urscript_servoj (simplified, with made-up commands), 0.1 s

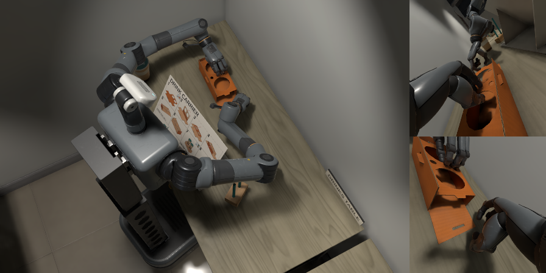R joints 62 42 -96 105 11 -52 92, 544 14 27, 11 4 -99, 93 34 12, 17, tips 17 23 108, 26 69 109, 6 44 75, -13 40 67. L joints 41 48 -35 64 120 -81 -90, 580 217 65, -2 -39 -92, 7 92 -39, 15, tips 17 -31 124, 25 -62 124, 6 -63 124, -14 -63 121. Torso joints 699. Base. Camera -148 -685 1792, 24 35 -90, 77 -64 -4
right: servoj([1.0753, 0.7413, -1.6787, 1.8244, 0.1977, -0.9103, 1.5979])
right: rq_move(210)
right: set_thumb([0.017, 0.023, 0.108])
right: set_index([0.026, 0.069, 0.109])
right: set_middle([0.006, 0.044, 0.075])
right: set_ring([-0.013, 0.040, 0.067])
left: servoj([0.7132, 0.8310, -0.6117, 1.1095, 2.1018, -1.4175, -1.5732])
left: rq_move(214)
left: set_thumb([0.017, -0.031, 0.124])
left: set_index([0.025, -0.062, 0.124])
left: set_middle([0.006, -0.063, 0.124])
left: set_ring([-0.014, -0.063, 0.121])
set_torso([0.699])
set_base([0.000, 0.000, 0.0000])

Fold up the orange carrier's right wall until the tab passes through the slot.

right: servoj([1.0690, 0.7341, -1.6828, 1.8098, 0.1880, -0.9018, 1.6028])
right: rq_move(209)
right: set_thumb([0.018, 0.022, 0.107])
right: set_ring([-0.013, 0.041, 0.067])
left: servoj([0.7192, 0.8202, -0.6202, 1.0912, 2.0925, -1.4187, -1.5738])
left: rq_move(213)
left: set_middle([0.006, -0.064, 0.126])
set_torso([0.698])
set_base([0.000, 0.000, 0.0004])
